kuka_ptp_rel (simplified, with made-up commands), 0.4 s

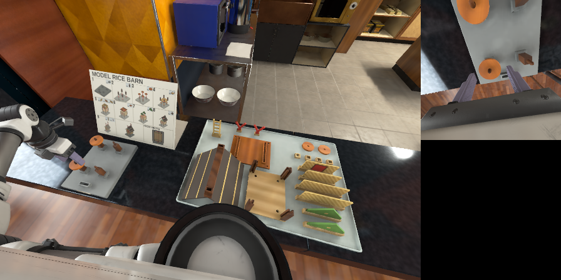R joints -103 90 92 73 89 87 35, 490 573 111, 2 1 -100, -8 -100 -1, 66. Torso joints 662. Base. Head 8 52. Camera 244 11 647, 61 9 -79, 14 -99 0

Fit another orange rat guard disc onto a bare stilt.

PTP_REL {A1 -2.76, A2 2.02, A3 -1.92, A4 14.50, A5 -1.56, A6 1.68, A7 -13.83}
SET_torso({t1 1.5})
